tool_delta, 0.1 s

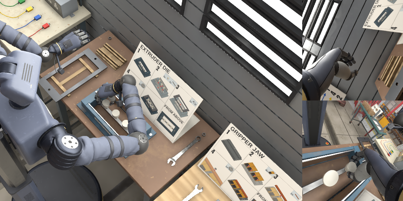R -120 1758 975, 0 100 0, -99 0 14, 30, tips 14 24 124, 24 69 125, 6 69 125, -10 40 60, -21 40 55. L -231 1625 1248, 46 58 67, -74 67 -6, 20, tips 15 -29 124, 21 -64 125, 4 -64 125, -12 -65 121, -28 -66 109. Base. Camera 2677, 5 87 49, 100 -6 0

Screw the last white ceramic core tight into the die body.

R500500500500500521485t504530490i498484495m500485494r500501497l500501498 L500500499500500500499t500500500r500500500l500500500 B500500500
